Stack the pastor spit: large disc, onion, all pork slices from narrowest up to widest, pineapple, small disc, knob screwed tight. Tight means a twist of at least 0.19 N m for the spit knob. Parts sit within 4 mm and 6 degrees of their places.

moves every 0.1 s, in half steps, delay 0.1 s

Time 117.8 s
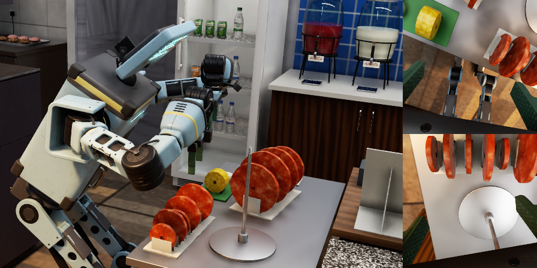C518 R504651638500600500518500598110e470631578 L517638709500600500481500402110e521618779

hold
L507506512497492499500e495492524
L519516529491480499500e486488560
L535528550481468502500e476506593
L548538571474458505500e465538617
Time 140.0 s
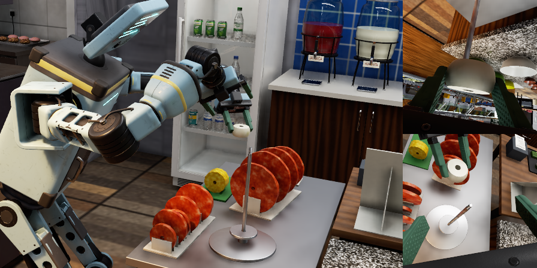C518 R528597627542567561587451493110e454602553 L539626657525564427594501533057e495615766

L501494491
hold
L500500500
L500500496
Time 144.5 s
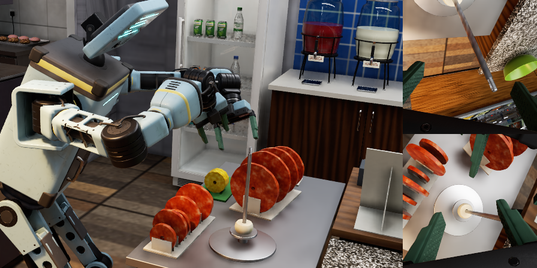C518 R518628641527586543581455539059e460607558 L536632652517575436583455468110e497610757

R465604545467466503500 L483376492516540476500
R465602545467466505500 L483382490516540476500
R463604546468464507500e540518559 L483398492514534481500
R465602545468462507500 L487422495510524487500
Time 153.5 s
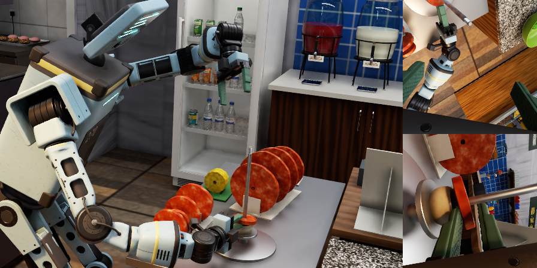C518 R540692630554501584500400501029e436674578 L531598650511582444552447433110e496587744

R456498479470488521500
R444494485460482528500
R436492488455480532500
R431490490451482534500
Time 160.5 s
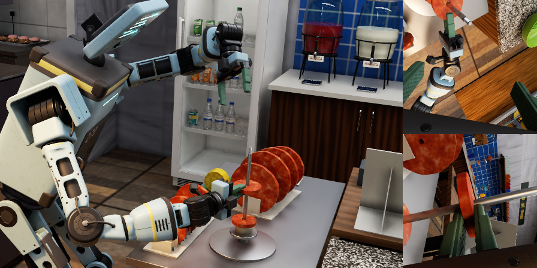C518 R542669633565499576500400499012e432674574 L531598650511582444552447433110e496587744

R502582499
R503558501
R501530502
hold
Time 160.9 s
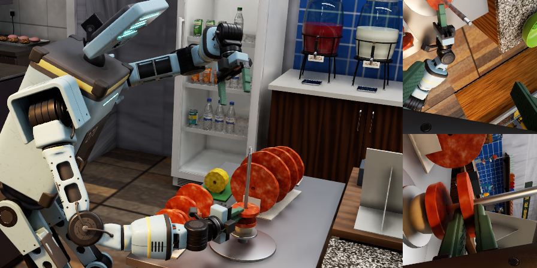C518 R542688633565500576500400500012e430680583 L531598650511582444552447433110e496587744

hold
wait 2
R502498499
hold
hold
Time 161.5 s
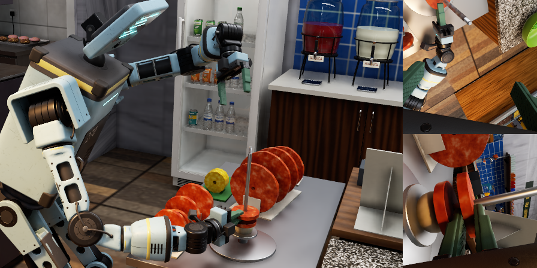C518 R542689633565500576500400500012e430680584 L531598650511582444552447433110e496587744

hold
R500498500500500500514
R500498500500500500508
hold
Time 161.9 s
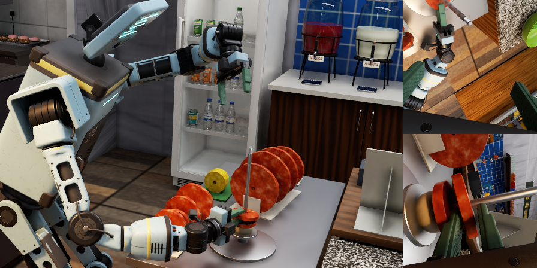C518 R542688633565500576500400500026e431680583 L531598650511582444552447433110e496587744

hold
hold
hold
R486498482
R470498465500500500511
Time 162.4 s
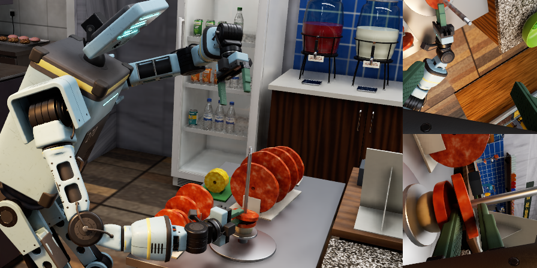C518 R542689633565501576501400500021e430680583 L531598650511582444552447433110e496587744

R465500465495498504500e471488458
R468502481489492511500
R470498500480482524500
R465494515472476536500
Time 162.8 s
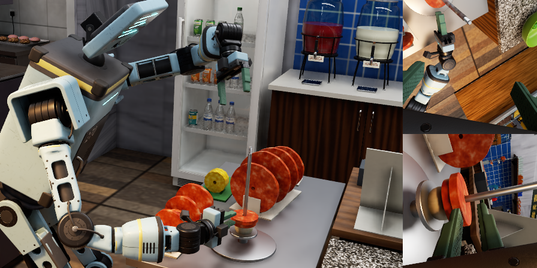C518 R535688627561509579507400506020e425677575 L531598649511582444552447433110e496587744

R461488521465474541500
R455488526460474543500
R452488525455474543500
R451488523454476541500
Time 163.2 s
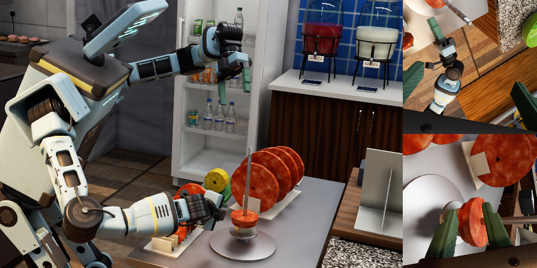C518 R526685633537547580532412536032e433661559 L531598650511582444552447433110e496587744

R449486524452480540500
R447486523448480537500
R443488520447480533500
R440488517444482532500
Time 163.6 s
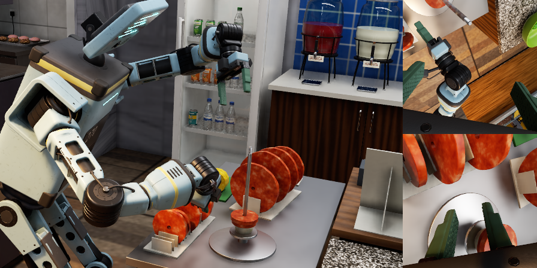C518 R515683637509580560545444569032e447648558 L531598650511582444552447433110e496587744

R437492516443482531500
R436494514445482528500
R443498509455484526500
R456502508466488521500
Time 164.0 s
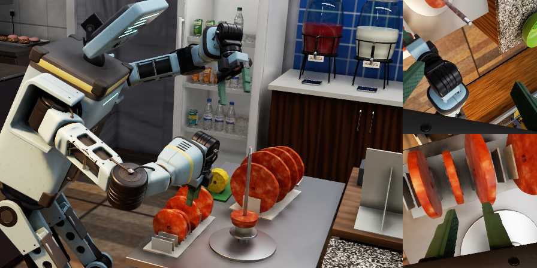C518 R502681640485596522543486589032e461640567 L531598650511582444552447433110e496587744

R474502505481492512500
hold
hold
hold
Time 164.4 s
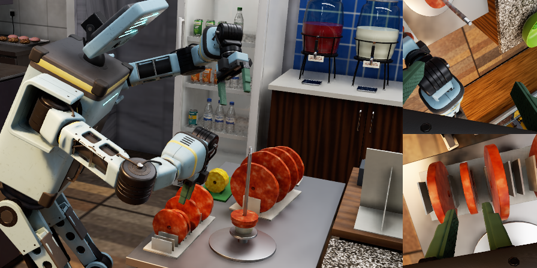C518 R497681641477597510539500592032e465638573 L531598650511582444552447433110e496587744

hold
hold
R500502500
R498502501
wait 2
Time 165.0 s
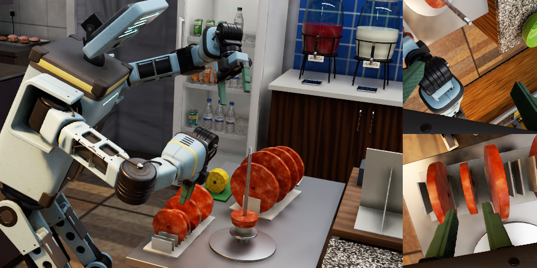C518 R497681641477597510539500592032e465638573 L531598650511582444552447433110e496587744

hold
R494520502500502500500
R489540505e496512500
R485552506
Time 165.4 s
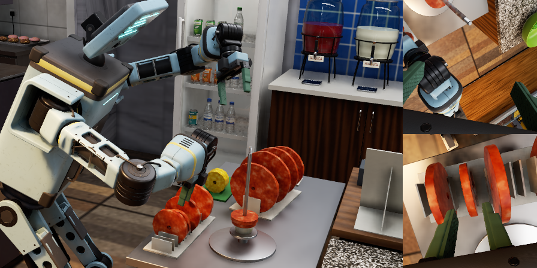C518 R496685641477597510540500592032e465639573 L531598650511582444552447433110e496587744

R487552505500500500500
R487546505
R491536504
R496520502
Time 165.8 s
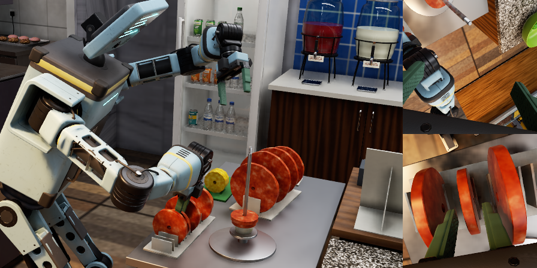C518 R493695643476597510540500592032e463644573 L531598650511582444552447433110e496587744

R498506501
hold
R500500500500500500468
hold
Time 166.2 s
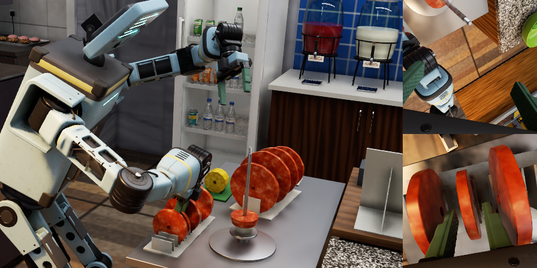C518 R493697643476597510540500592032e462645573 L531598650511582444552447433110e496587744

hold
hold
hold
hold
R500470500
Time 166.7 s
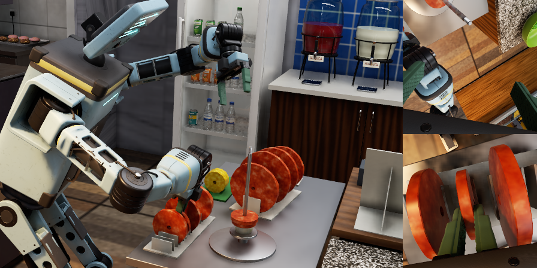C518 R493697643476597510540500592012e462645573 L531598650511582444552447433110e496587744

R500436500
R505412496507502495500
R511400491513504490500
R523388484524508481500e481456450
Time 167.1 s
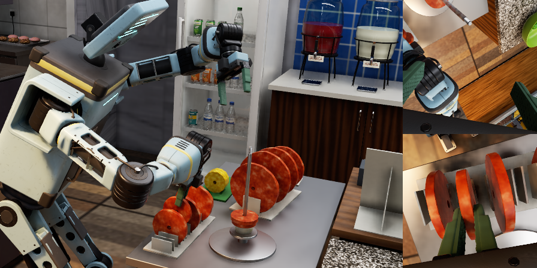C518 R494682642479597513541496591012e463641571 L531598650511582444552447433110e496587744

R533380475534510472500
R540378472542512467500
R545378472547514463500
R550382474548516460500
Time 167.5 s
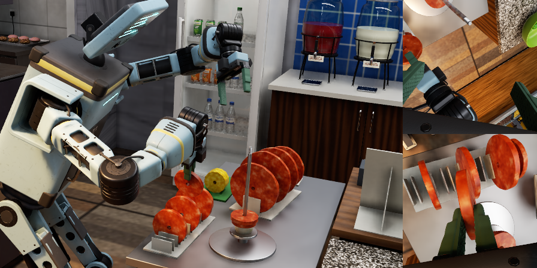C518 R501656637503592540543463582012e457632559 L531598650511582444552447433110e496587744

R555386476547518458500
R559398479550518459500
R563410484550518459500
R568426491550518459500
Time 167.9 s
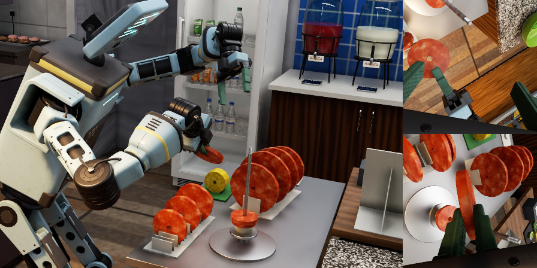C518 R513633632535566567535425556012e445631549 L531598650511582444552447433110e496587744

R575444496552518458500e474544500
R584472503553518460500
R589498510550518464500
R582522513541516469500
